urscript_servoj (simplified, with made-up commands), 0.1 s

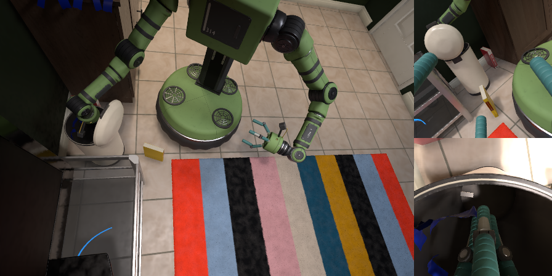R joints 37 16 9 36 -3 -85 120, 461 -412 323, -22 -11 -97, -68 73 7, 3. L joints -10 61 -16 84 -34 91 -114, 295 261 550, -9 -99 -7, -100 8 5, 102. Torso joints 403. Camera 785 84 1318, -44 3 -90, -36 91 21
right: servoj([0.6400, 0.2750, 0.1554, 0.6221, -0.0507, -1.4830, 2.0957])
right: rq_move(247)
left: servoj([-0.1673, 1.0624, -0.2824, 1.4574, -0.5855, 1.5808, -1.9891])
left: rq_move(0)
set_torso([0.403])

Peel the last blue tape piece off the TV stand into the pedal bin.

right: servoj([0.6527, 0.2969, 0.2245, 0.5656, -0.0876, -1.4600, 2.3856])
right: rq_move(255)
